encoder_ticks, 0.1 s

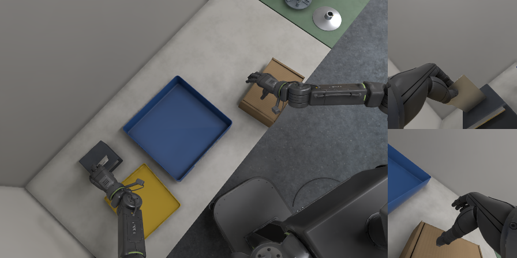R joints 43 50 -73 109 10 -49 68, 530 -148 1002, 23 11 -97, 95 19 24, 75, tips 13 -5 105, 18 83 105, 3 83 105, -11 83 102, -24 83 88. L joints 39 70 -81 80 -50 -39 143, 561 513 1003, 62 19 -76, -73 -22 -65, 0, tips 12 -35 102, 15 -43 105, 3 -43 104, -10 -39 101, -24 -40 92. Torso joints 908. Base. Camera 285 289 1986, 22 -14 -96, -51 -86 1
2533,2612,1222,3290,2163,1495,2826,75,13,-5,105,18,83,105,3,83,105,-11,83,102,-24,83,88,2496,2847,1130,2960,1474,1609,3671,0,12,-35,102,15,-43,105,3,-43,104,-10,-39,101,-24,-40,92,908,0,0,2048

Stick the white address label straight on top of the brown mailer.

2532,2612,1222,3290,2162,1495,2827,75,13,-5,105,17,83,105,3,83,105,-10,84,102,-24,83,88,2514,2883,1141,3006,1517,1632,3626,0,15,-49,96,16,-28,97,4,-38,101,-10,-38,100,-24,-40,92,908,0,0,2048
